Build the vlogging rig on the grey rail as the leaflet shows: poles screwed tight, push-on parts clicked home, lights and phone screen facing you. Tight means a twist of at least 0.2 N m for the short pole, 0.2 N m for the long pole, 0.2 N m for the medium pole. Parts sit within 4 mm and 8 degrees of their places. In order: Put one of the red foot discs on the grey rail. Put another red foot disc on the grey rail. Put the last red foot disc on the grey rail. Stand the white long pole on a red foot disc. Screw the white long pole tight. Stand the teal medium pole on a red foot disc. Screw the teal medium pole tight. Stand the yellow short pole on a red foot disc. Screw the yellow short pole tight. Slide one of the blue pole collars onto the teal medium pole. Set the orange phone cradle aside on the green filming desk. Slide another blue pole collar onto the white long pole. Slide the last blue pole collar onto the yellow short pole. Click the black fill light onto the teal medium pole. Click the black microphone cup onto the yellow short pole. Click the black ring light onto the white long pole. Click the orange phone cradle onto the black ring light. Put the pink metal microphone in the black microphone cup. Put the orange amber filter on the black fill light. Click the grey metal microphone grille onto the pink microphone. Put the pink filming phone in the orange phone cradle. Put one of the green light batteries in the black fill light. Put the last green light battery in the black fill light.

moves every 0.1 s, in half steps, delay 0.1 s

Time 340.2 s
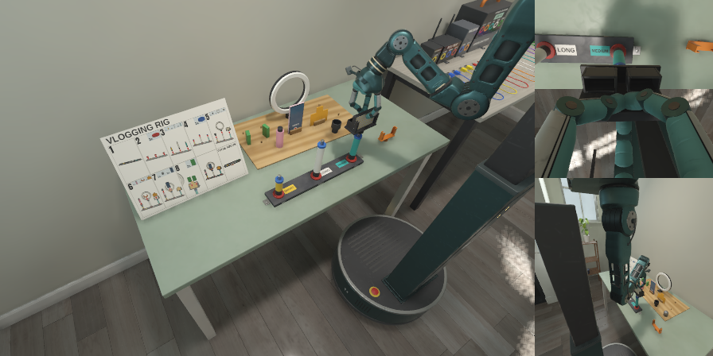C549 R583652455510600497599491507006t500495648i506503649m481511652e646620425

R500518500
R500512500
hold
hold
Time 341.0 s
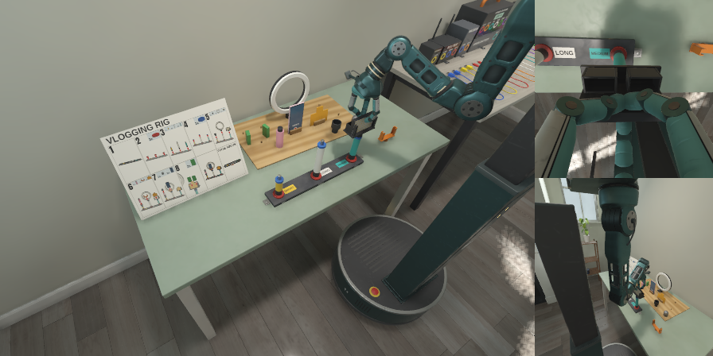C549 R583656455509600498599491507006t500495647i506503648m481511652e647620424

R500532500
R500534500t500528477i463479459m547473455
R500534500
hold
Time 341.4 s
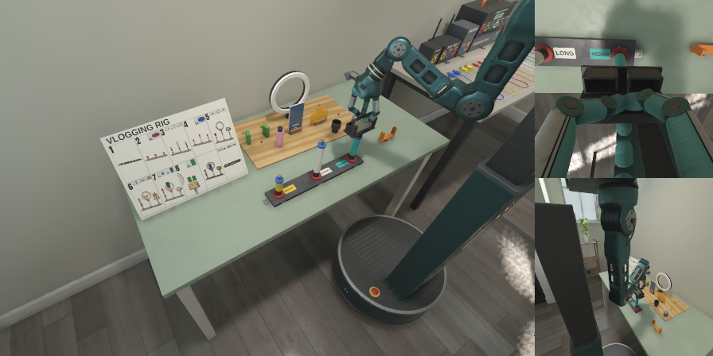C549 R583657455508600498599492507005t500495647i506503648m481511651e647620424

hold
R500522500
R501512498
R500500500
R503492500
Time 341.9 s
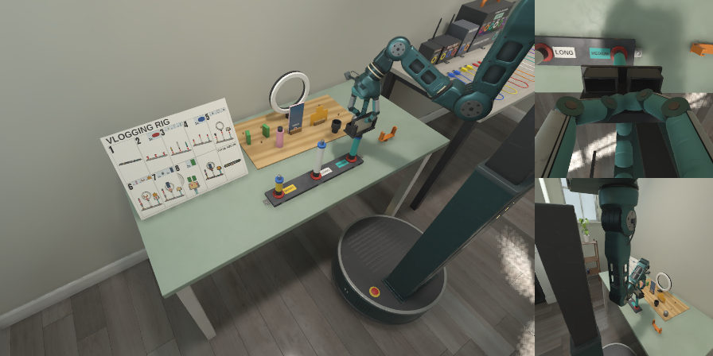C549 R583657455510599497599491507006t500495647i506503649m481511652e647620424

R503490500
Ri463479458m547473454
hold
hold
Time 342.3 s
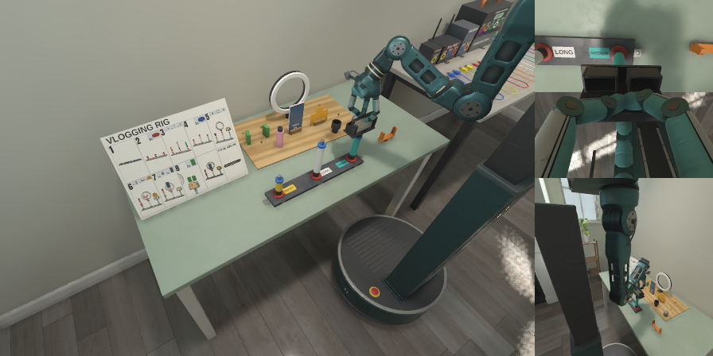C549 R583656455509600497599491507006t500495648i506503649m481511652e647620424

R500496500t500529476
R500498500t500528476i464479458
R500500500t500518486i473484473m539478469
Rt500497499i496497494m517490491
Rt500481505i515509503m499501500
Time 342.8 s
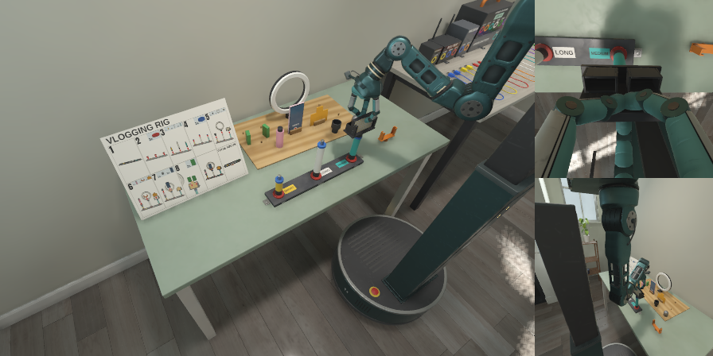C549 R583656455509600498599491507006t500495648i506503649m481511652e647620424

Rt500480505i518511504m496502500
Rt500480505i520512505
Rt500492501i510506502m497502500
Rt500498500i502501500m499501500
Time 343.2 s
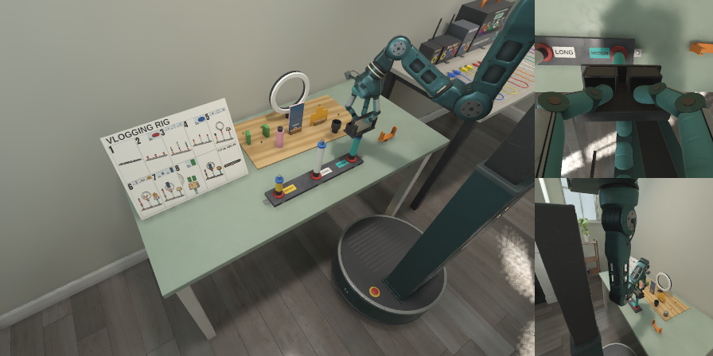C549 R583656455509600497599491507034t500475652i521512652m478513652e647620424

Rt500502500i498499500
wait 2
Rm501500500
hold
R500496500
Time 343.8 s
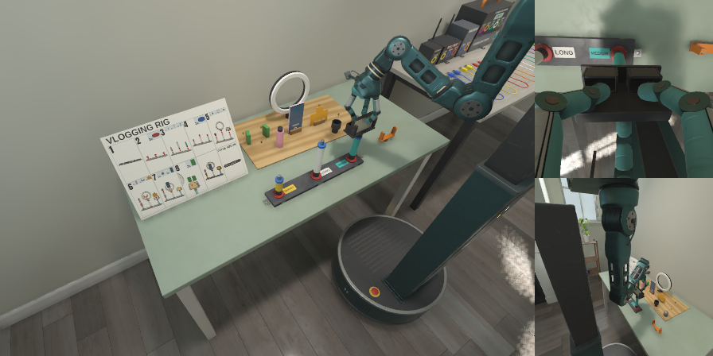C549 R583656455509600497599491507036t500474653i523513652m477513652e647620424

R500480500
R502464501t500497500i502501500m498501500
R499458504500502500500t500492500i507504500m493504500
R494462513t500488500i510506500m490506500
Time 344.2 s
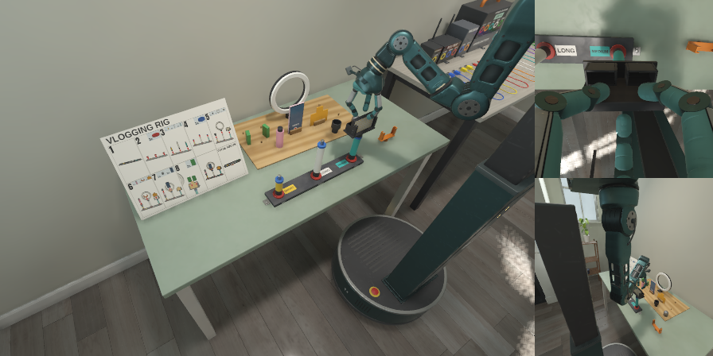C549 R583651455509600498599491506038t500472653i524514652m476514652e646620425

R490474533498504499500
R483488554497506500500
R478510571499510502500
R477534581500512503500
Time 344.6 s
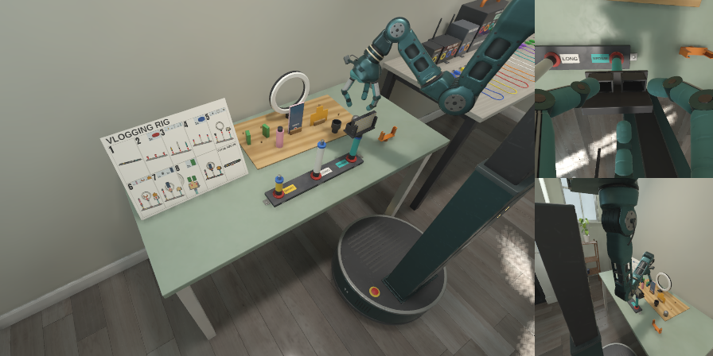C549 R580647464509600496600491502059t500462653i533519653m467519652e639620430

R482554579502514504500
R487566573503514505500
R492574567505514504500
R493578563506514505500
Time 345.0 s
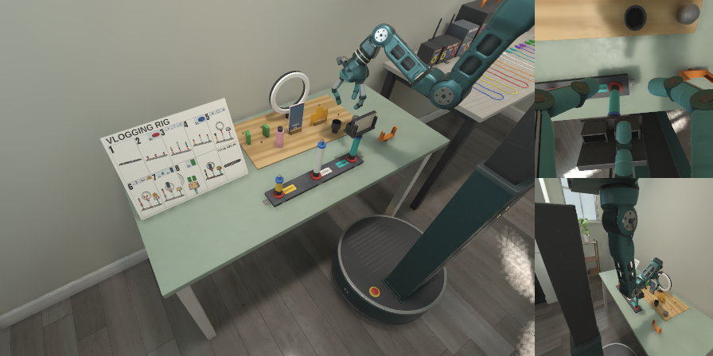C549 R577659481506600495599494492060t500461653i533519653m467519652e635619436

R493580560505514507500
R496584557505514507500
R496584550506514505500
R497580540506512505500
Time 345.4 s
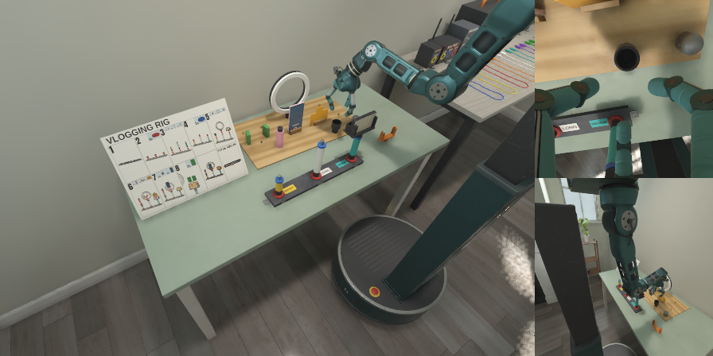C549 R575677494502600497598498481060t500461653i533519653m467519652e633618440

R499564523
R501546508
R502524501
R500508500
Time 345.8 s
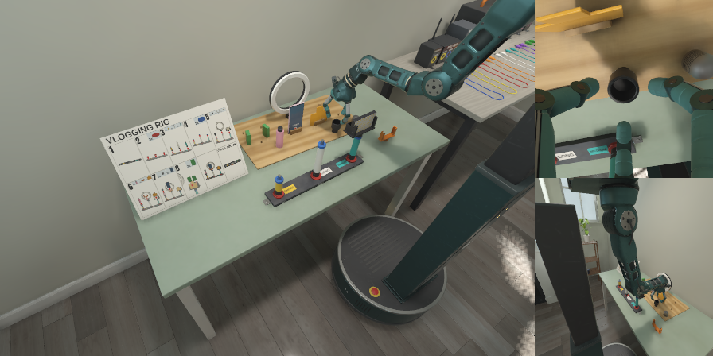C549 R575689499500600499597500477060t500461653i533519653m467519652e631617444

hold
R500500500
R500502500500502500500
R500520500
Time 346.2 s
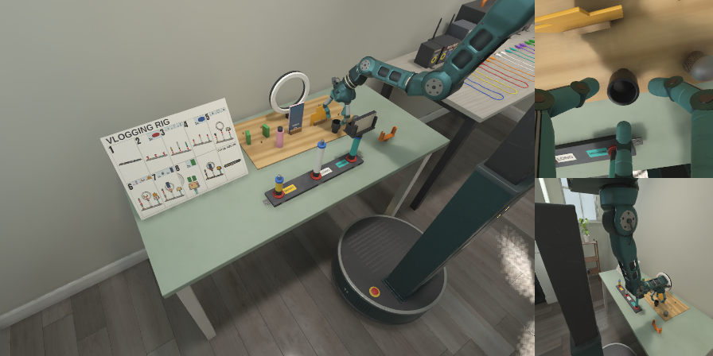C549 R575690499500600500597500477060t500461653i533519653m467519652e631617444

R500538500503502500500
R499540502
R500532500
R500516500
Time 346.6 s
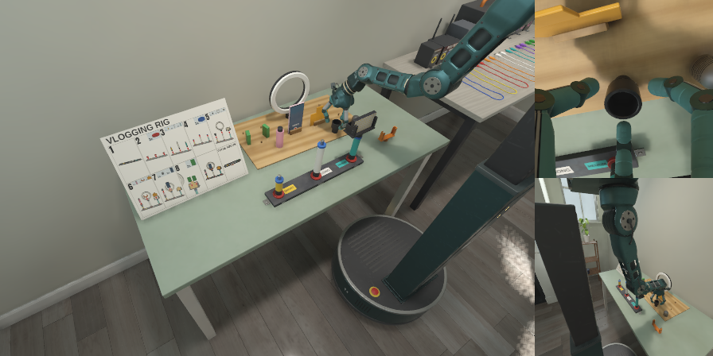C549 R575697499500600501597500476060t500461653i533519653m467519652e630616445

R500504500
hold
Rt500503500i497499500m502499500
Rt500509500i493496500m507496500
Rt500513500i489494500m510494500
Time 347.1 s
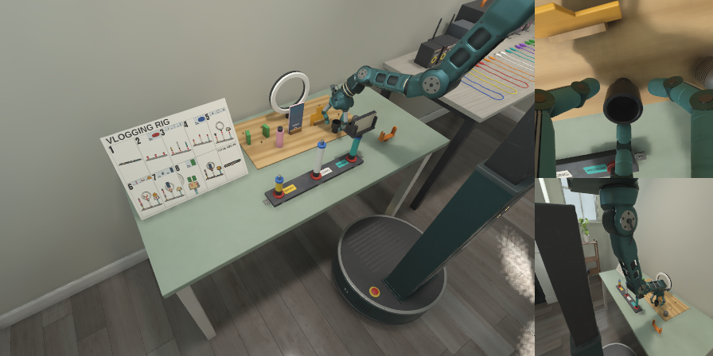C549 R575698499500600501597500476058t500463653i532519653m468519652e629616446

Rt500513500i489494500m510494500
Rt500506500i490495500m510494500
Rt500500499i498499500m499500500
Rt500518492i480489489m520488489
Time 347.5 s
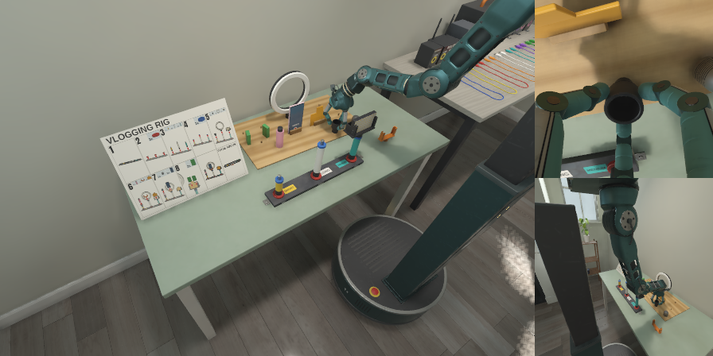C549 R575698499500600501597500476038t500473654i523513654m475514654e629616446

Rt500533482i463479473m537478473
R500498500t500538477i459476465m543475465
R500486500t500532482i465480474m538478473
R500472500t500531483i466480476m537478474
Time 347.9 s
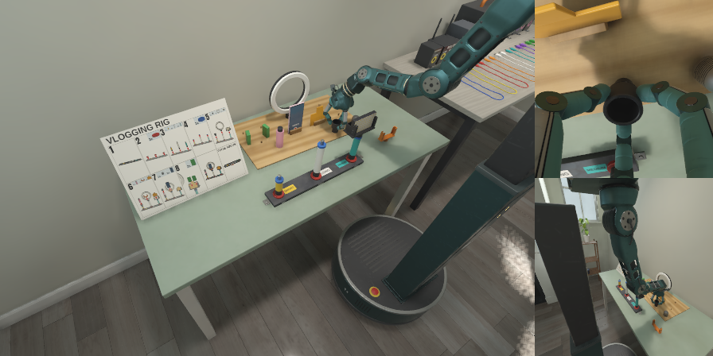C549 R575698499500600501597500476034t500475652i521512651m476514652e630616446

R501466498
R500466497m537478474
R489464491500496500500
R477460480500490500500
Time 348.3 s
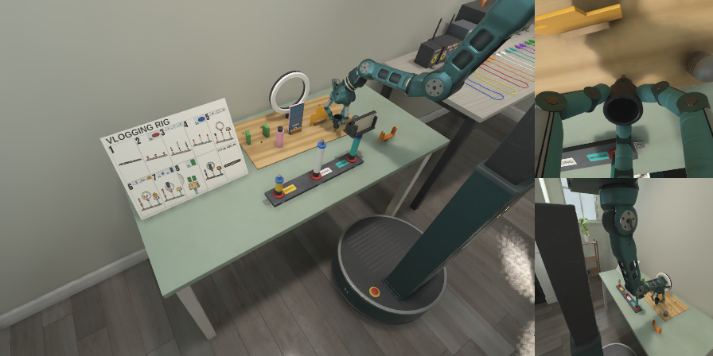C549 R575690498500600501597500476034t500475652i521512651m476514652e631617443

R459456462497486500500
R444454446497480500500
R436456439500478500500
R433458434500476500500
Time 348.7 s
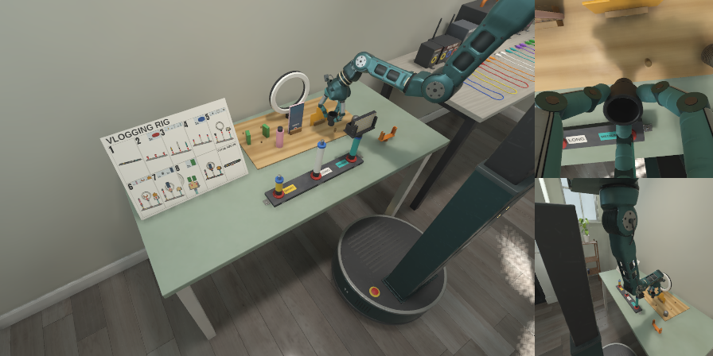C549 R565681489500600500599500489034t500475652i521512651m476514652e630617441

R431460433498476499500
R431460433499476502500t500533481i464479473m539476471
R431462433499476502500i464480474m538477472
R434462432500476500500t500531483i466481476m537477474
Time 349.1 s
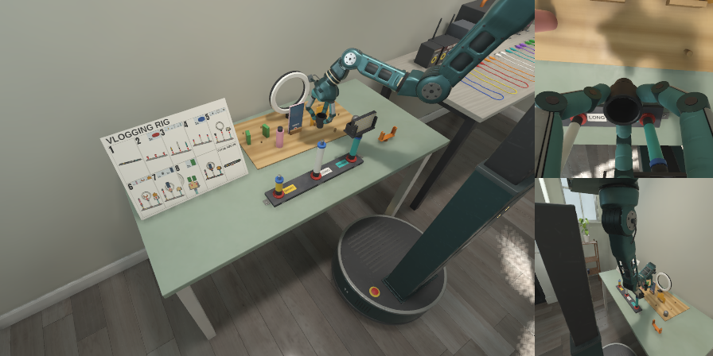C549 R550672474500600500600500507034t500475652i521512651m476514652e624616440

R434462432500476500500t500533481i464480473m538476471
R434462432499476502500t500531483i466481476m537477474
R437464432497478500500m536477474
R442466436500480500500m536477474
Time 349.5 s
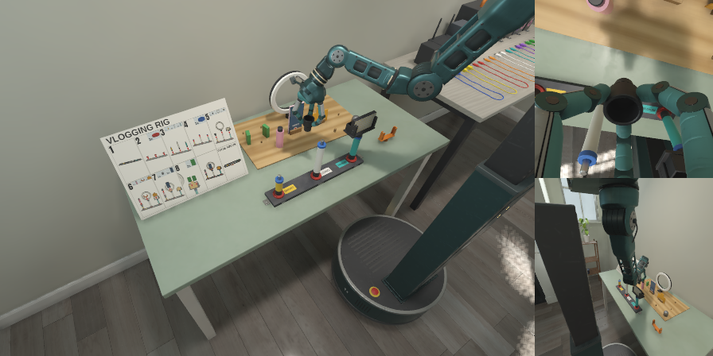C549 R533663457500600500596500527034t500475652i521512651m476514652e612612438

R454474449500482500500m536477474
R469480465499488502500m536477474
R483488483499494502500m536477474
R495496496m536477473
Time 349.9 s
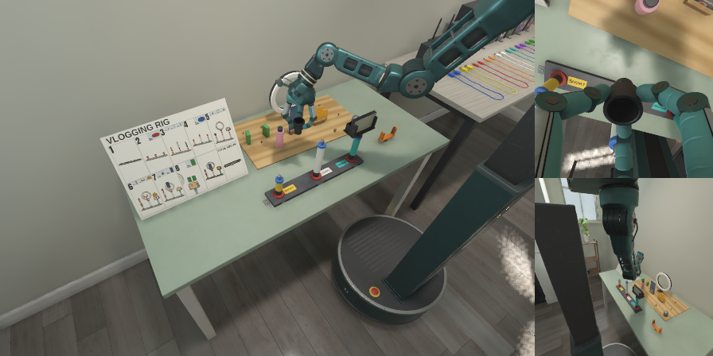C549 R526658449500600501593500536034t500475652i521512651m476514652e606610437

Rm536477473
Rm536477473
Rm536477474 B500500501
Rm536477474 B500500508
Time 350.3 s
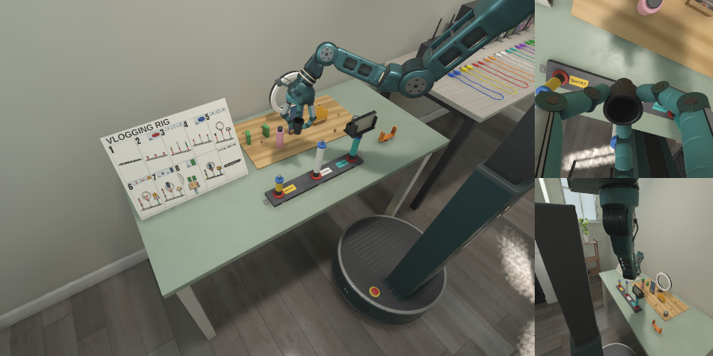C549 R526658449500600500593500536034t500475652i521512651m476514652e605609437

Rm536477474 B500500521
R500500497m536476474 B500500537
Rm536476474 B499500550
Rm536476474 B499500560
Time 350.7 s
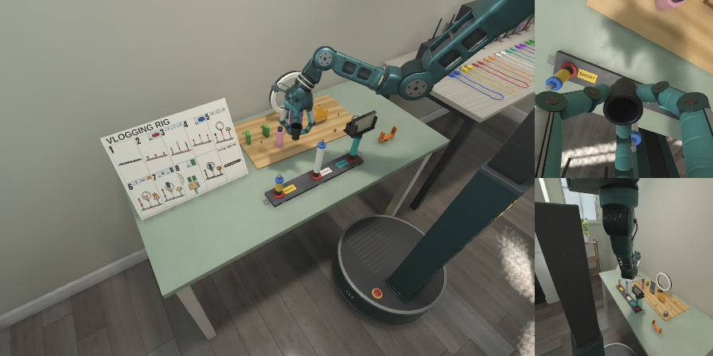C549 R523658439499600500590500543034t500475652i521512651m476514652e604609434

Rm536476474 B499500567
R500500497m536476474 B499500570
Rm536476474 B499500571
R500498500m536476474 B499500569
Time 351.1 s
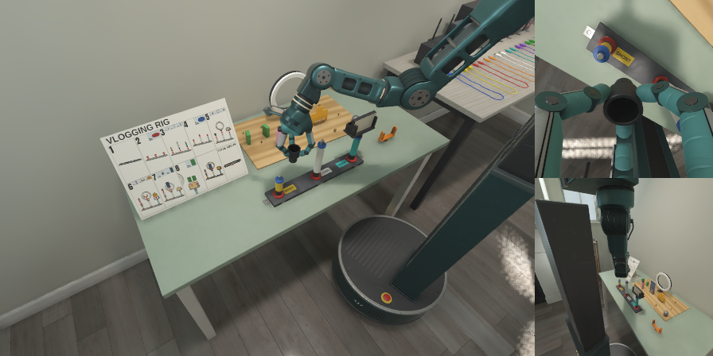C549 R520658410500600500579500561034t500475652i521512651m476514652e600609423

Rm536476474 B499500562
Ri466481477m536476474 B499500553
R501500502t499531483i466481477m536476474 B500500541
Rt499531483m536476473 B500500527
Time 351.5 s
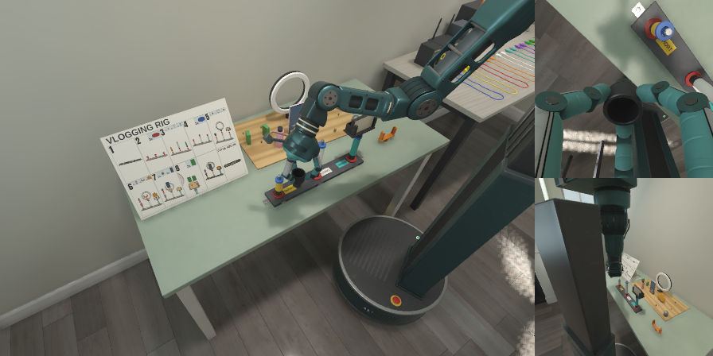C549 R522658385499600500567500574034t500475652i521512651m476514652e599609412

Rt499531483m536476473 B500500512
R500500504t499531483i466481477m536476473 B507500502
Rt499531483i466481477m536476473 B521500499
Rt499531483i466481477m536476473 B536500499
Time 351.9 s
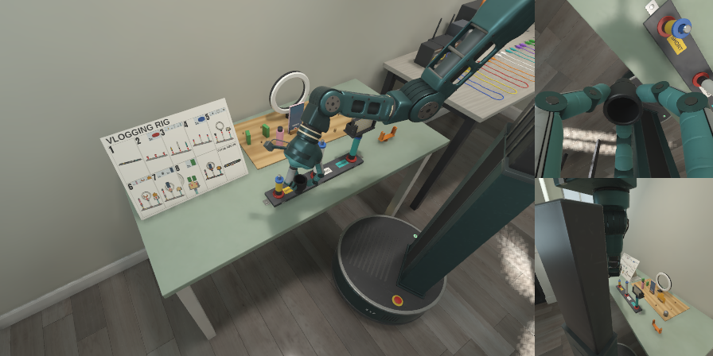C549 R521658382499600500564500576034t500475652i521512651m476514652e595609411

Rt499531483i466481477m536475473 B545500500
Rt499531483i466481477m536475473 B545500500
Rt499531483i466481477m536475473 B536500500
Rt499531483i466482477m536475473 B519500500
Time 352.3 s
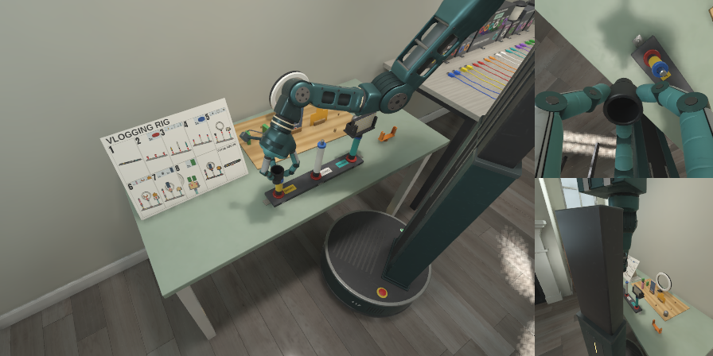C549 R502659393500600500565500576034t500475652i521512651m476514652e579609420

Rt499531483i466482477m536475473 B504500495
Rt499531483i467482477m536475473 B498500480
R511492496t499531483i467482478m536475473 B498500462
Rt499531483i467482478m536475473 B500500447
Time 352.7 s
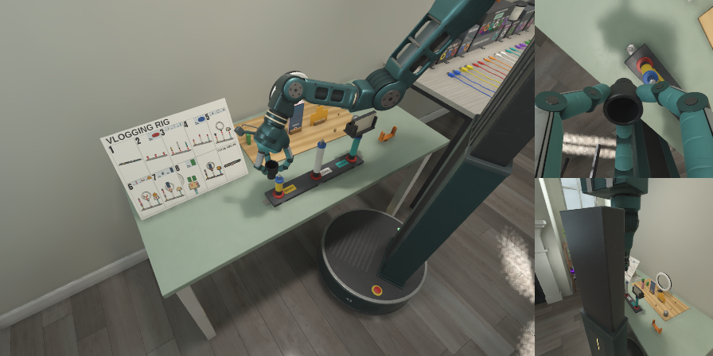C549 R503658397499600500567500574034t500475652i521512651m476514652e578609422

Rt499531483i467482478m536475473 B500500441
R491506509t499531483i467482478m536475473 B501500443
Rt499531483i467482478m536475473 B501500453
Rt499531483i467482478m536475473 B500500468
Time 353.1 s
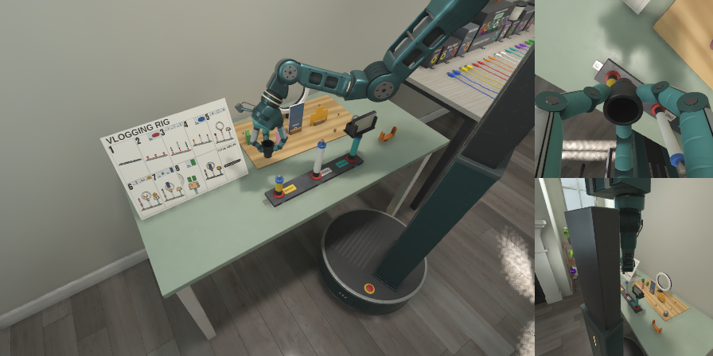C549 R499659422500600500579500561034t500475652i521512651m476514652e580609432

R506496494t499531483i467482478m536475473 B499500487
R501498494t499531483i467482478m536475472
Rt499531483i467482478m536475472
Rt499531483i467482478m536475472
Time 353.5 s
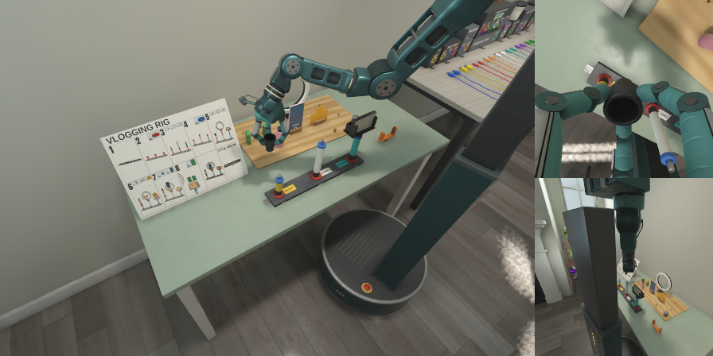C549 R501658426499600500581500558034t500475652i521512651m476514652e580609435

Rt499531483i467482478m536475472
Rt499531483i467482478m536475472
Ri467482478m536475472
Rt499531482i467482478m536475472
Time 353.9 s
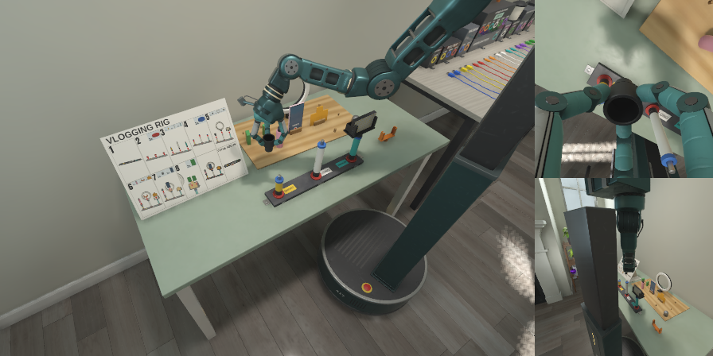C549 R500658426500600500581500558034t500475652i521512651m476514652e580609435

Rt499531483i467482479m536474472
Rt499531483i467482479m536474472
R501500497t499531483i467482479m536474472
R509502482t499531483i467482478m536474472
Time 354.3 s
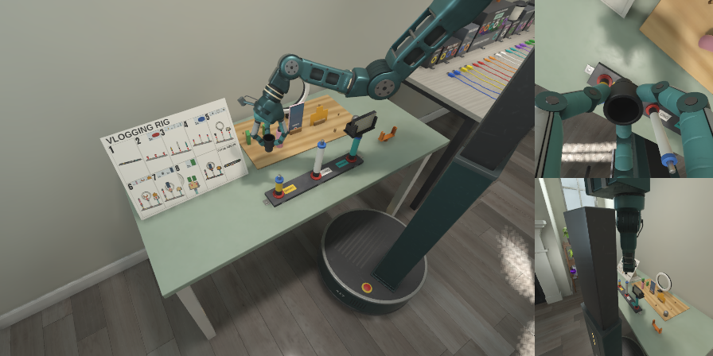C549 R500658426500600500581500558034t500475652i521512652m476514652e580609435

R520506462t499531483i467482478m536474472
R530510441497502499500t499531483i467482479m536474472
R534516433t499531483i467482479m536474472
R531522440t499531483i467482479m536474472
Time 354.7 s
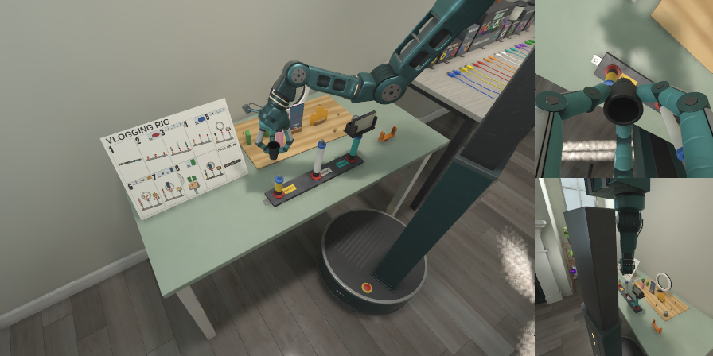C549 R505660417500600499582501558034t500475652i521512652m476514652e584611432

R524526454t499531483i467482479m536474472
R512528475497502499500t499531483i467482479m536474472
R504530492t499531482i467482478m536474471
R500518500500500500500t499531482i467482478m536474471
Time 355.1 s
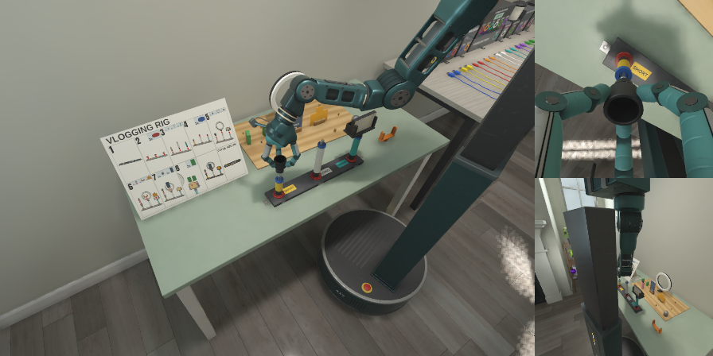C549 R509666408500600498582501557034t500475652i521512652m476514652e589613429

Rt499531483i467482479m536474472
Rt499531483i467482479m536474472
Rt499531483i467482479m536474472
R501500502t499531483i468482479m536474472
R500508500t499531483i468483479m536474472
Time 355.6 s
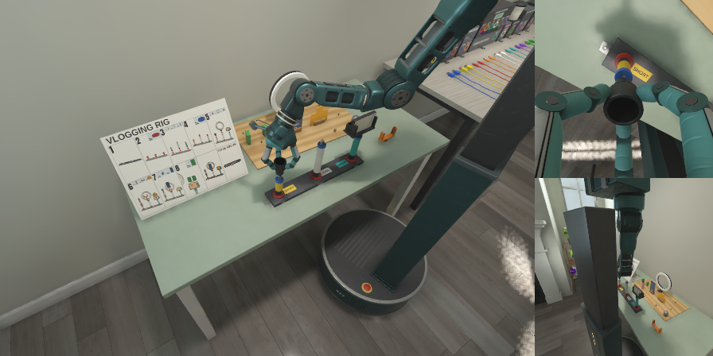C549 R509667408500600499582501557034t500475652i521512652m476514652e589613429

R497514499t499531483i468483479m536474471
R499514498t499531483i468483479m536474471
R500512500t499531483i468483479m536474471
R500514500t499531483i468483479m536474471
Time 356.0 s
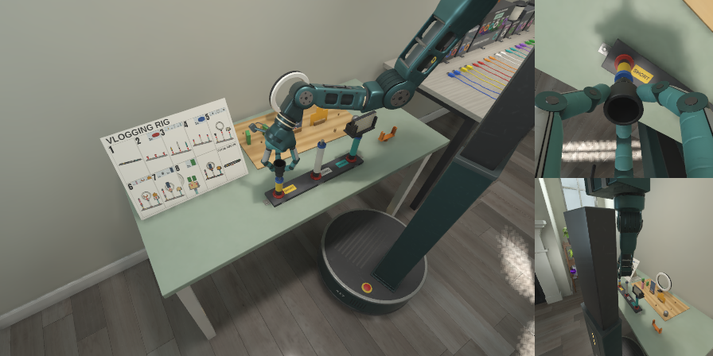C549 R509671408500600499582501557034t500475652i521512652m476514652e589613429

R500518500t499531483i468483479m536474471
R500518500t499531483i468483479m536474471
R500518500t499531483i468483479m536474471
Rt499531483i468483479m536474471
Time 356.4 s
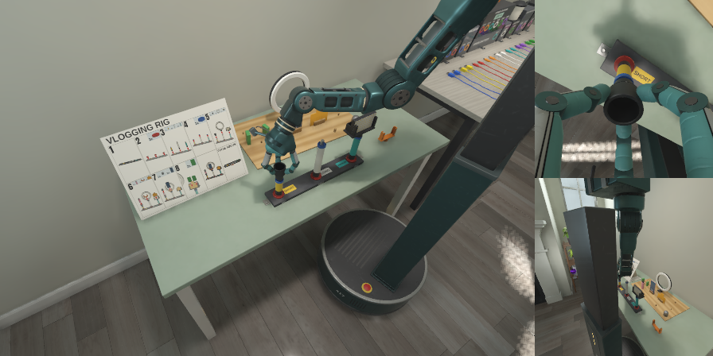C549 R509675408500600499582501557034t500475652i521512652m476514652e589613429

Rt499531483i468483479m536474471
Rt499535479i464480474m540472466
Rt499531482i468483479m536474471
R500502500t499531482i468483479m536474471
R500508500t499531483i468483479m536474471
R500516500t499533481i466482477m538473468
